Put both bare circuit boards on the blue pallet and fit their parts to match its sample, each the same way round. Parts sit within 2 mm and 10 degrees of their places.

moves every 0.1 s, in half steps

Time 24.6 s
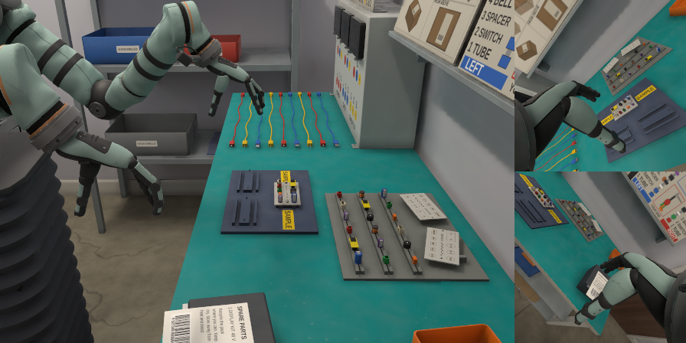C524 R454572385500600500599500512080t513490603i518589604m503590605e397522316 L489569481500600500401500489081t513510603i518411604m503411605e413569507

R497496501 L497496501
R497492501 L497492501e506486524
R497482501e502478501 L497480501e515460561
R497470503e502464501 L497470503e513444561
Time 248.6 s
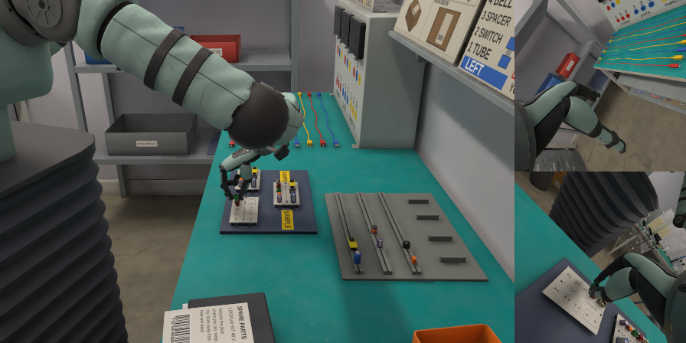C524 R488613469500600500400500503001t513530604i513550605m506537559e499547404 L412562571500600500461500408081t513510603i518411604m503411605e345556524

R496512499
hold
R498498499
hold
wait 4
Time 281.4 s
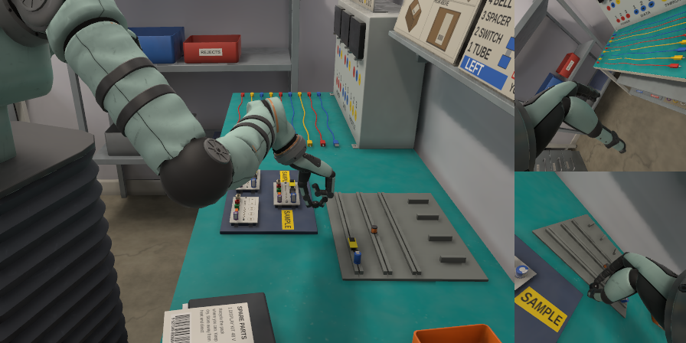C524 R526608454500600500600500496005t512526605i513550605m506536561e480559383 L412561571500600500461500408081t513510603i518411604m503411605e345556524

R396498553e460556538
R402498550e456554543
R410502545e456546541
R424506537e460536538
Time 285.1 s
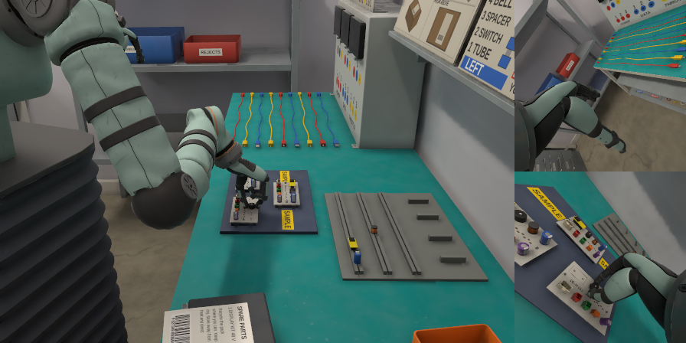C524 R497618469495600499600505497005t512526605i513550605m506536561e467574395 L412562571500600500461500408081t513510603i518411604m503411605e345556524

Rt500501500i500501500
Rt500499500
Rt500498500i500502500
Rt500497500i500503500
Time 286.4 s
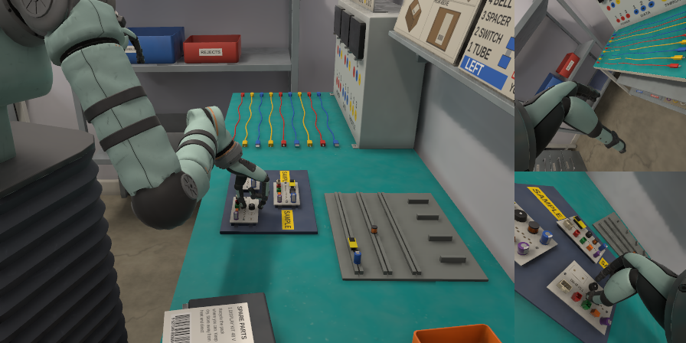C524 R497618469495600499600505497013t512521605i513557606m506536562e467574395 L412562571500600500461500408081t513510603i518411604m503411605e345556524

R501468496
R504460495t500501500e504498500
R523460490
R551470479
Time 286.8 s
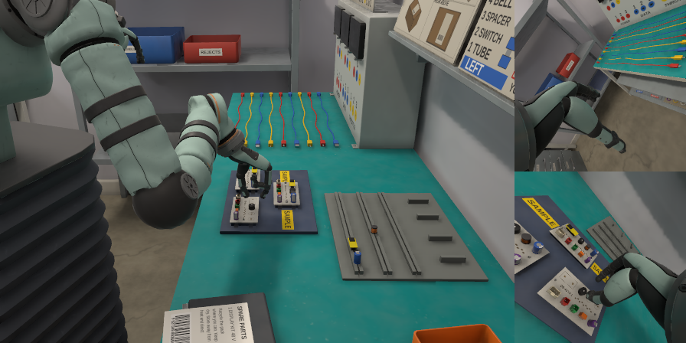C524 R499610468495600500600505497012t513522605i513556606m506536562e468573395 L412562571500600500461500408081t513510603i518411604m503411605e345556524

R575482466501500498500
R592490460e551454466
R603494456501500496500e553448467
R605496454e547450473
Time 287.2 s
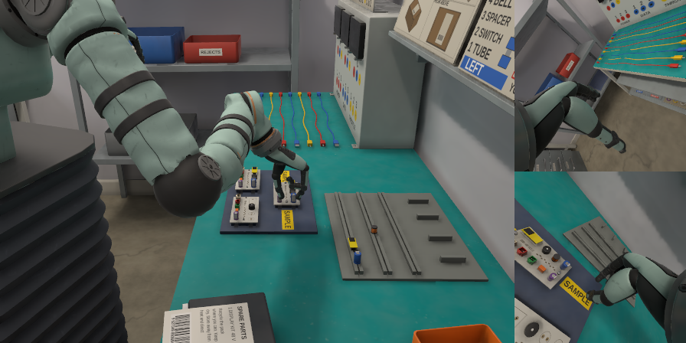C524 R519608460496600500600504497011t513522605i513556606m506536562e478564388 L412562571500600500461500408081t513510603i518411604m503411605e345556524

R603496456500500496500e541454482
R603494456e537458488
R597496458501502496500e532464495
R587498463
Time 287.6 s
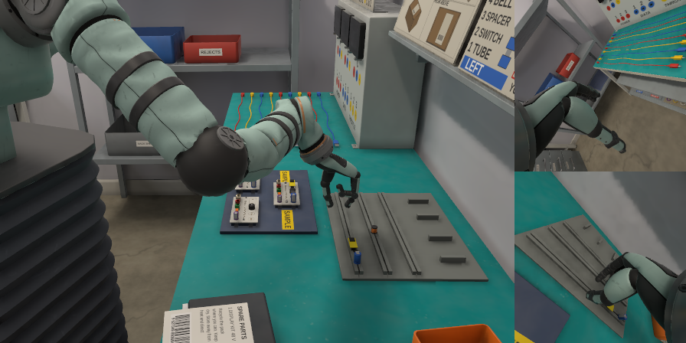C524 R543608451498600500600502497011t513522605i513556606m506536562e486554385 L412562571500600500461500408081t513510603i518411604m503411605e345556524

R572502468500500496500
R557508475
R537512482
R516514491
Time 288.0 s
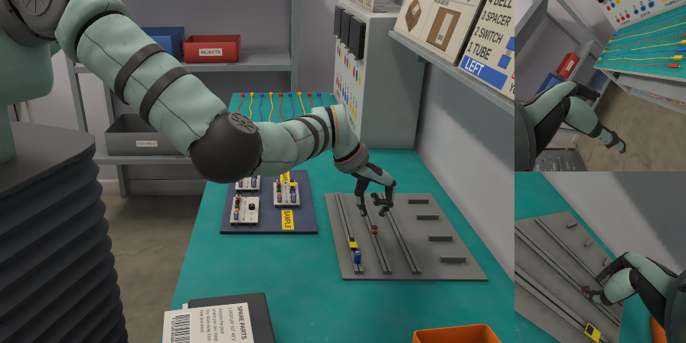C524 R557610446499600500600501497011t513522605i513556606m506536562e490551387 L412562571500600500461500408081t513510603i518411604m503411605e345556524

R503510497
hold
hold
hold
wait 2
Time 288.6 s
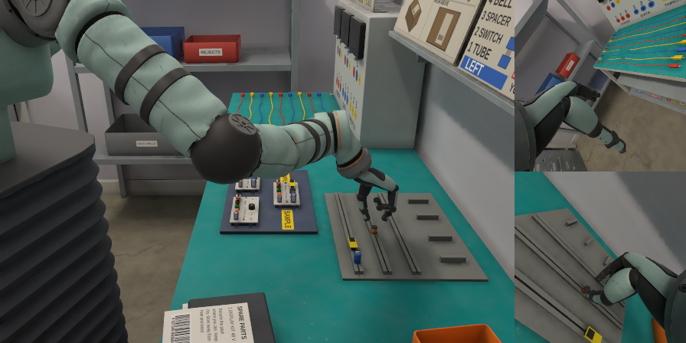C524 R557612445500600500600500497011t513522605i513556606m506536562e490552387 L412562571500600500461500408081t513510603i518411604m503411605e345556524

hold
R498506499
R496514499
R496518500
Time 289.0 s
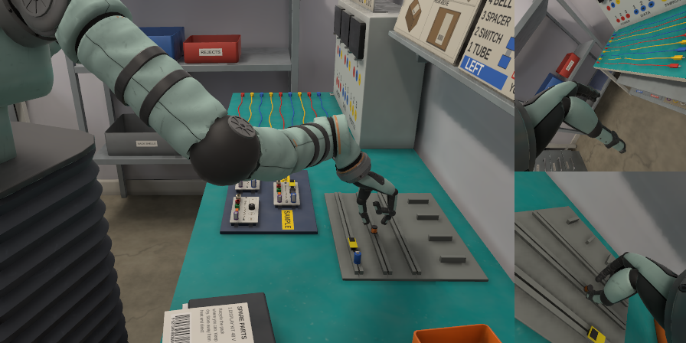C524 R557615445500600500600500497011t513522605i513556606m506536562e489553388 L412562571500600500461500408081t513510603i518411604m503411605e345556524

R497520501
R498516499
R496510499
hold
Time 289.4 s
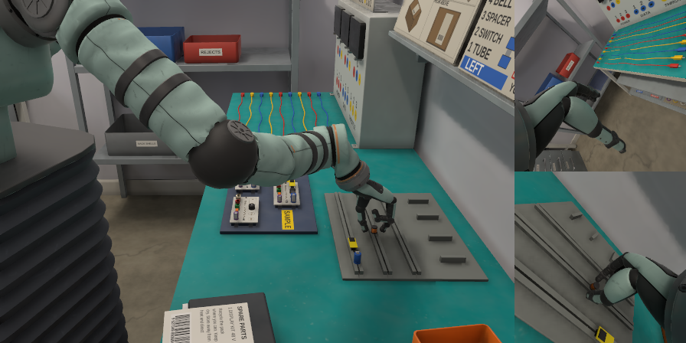C524 R557619446500600500600500497011t513522605i513556606m506536562e488555389 L412562571500600500461500408081t513510603i518411604m503411605e345556524

hold
R498496499
hold
Rt500504500i500497500m499500500
Rt500506500i500494500
Rt500506500
Rt500506500i501494500
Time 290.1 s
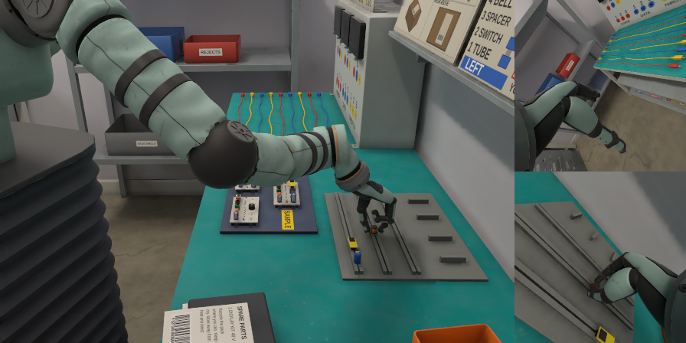C524 R557619446500600500600500497006t513526605i513553606m505536562e488555389 L412562571500600500461500408081t513510603i518411604m503411605e345556524

Rt500506500i501494500
Rt500502500
R498494499t500502499i500497499
R498488499m500500499
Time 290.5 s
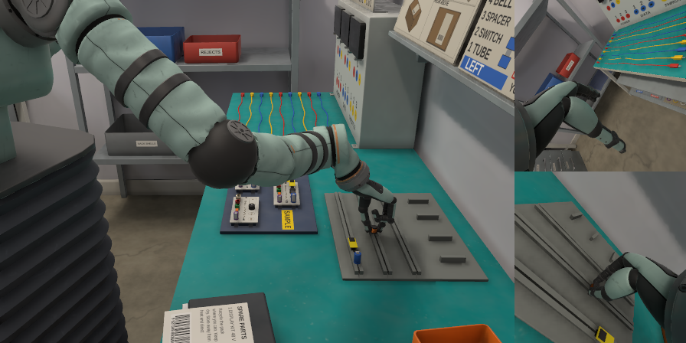C524 R557619446500600500600500497001t513529605i513550606m505536562e489555389 L412562571500600500461500408081t513510603i518411604m503411605e345556524

R498478499i500498499
R494466498
R489456500
R469458508e499488485
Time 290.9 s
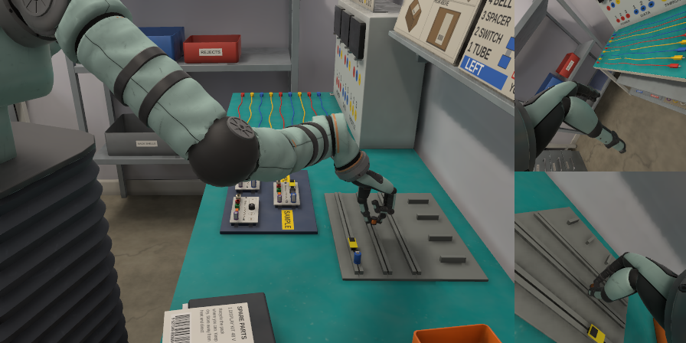C524 R557614446500600500600500497002t513528605i513549606m505536561e489553387 L412562571500600500461500408081t513510603i518411604m503411605e345556524

R447466516e491496484
R423480522e480512486
R403490529e469526490
R394496532e465534497
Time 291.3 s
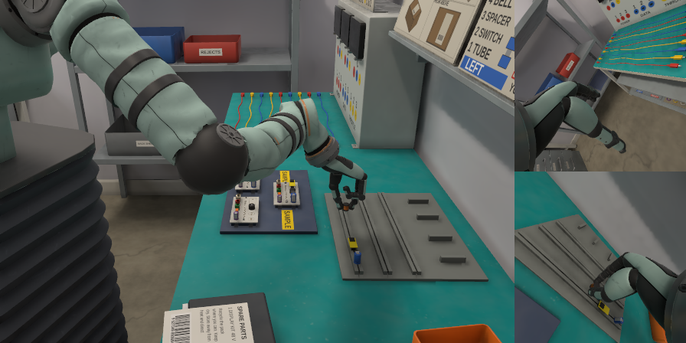C524 R540608450500600500600500497002t513528605i513549606m505536561e484555383 L412562571500600500462500408081t513510603i518411604m503411605e345556524

R394496532e463538503
R392498531e460542508
R391500533
R398498532
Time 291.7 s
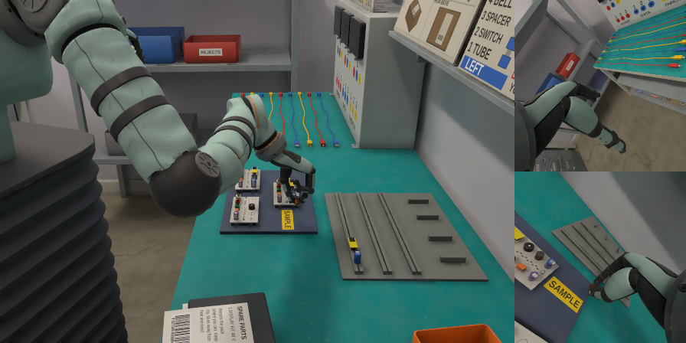C524 R517608457500600500600500497002t513528605i513549606m505536561e475564385 L412562571500600500461500408081t513510603i518411604m503411605e345556524

R406498528500498500500
R418504524e460532521
R435510520e469524518
R456520513e481516512
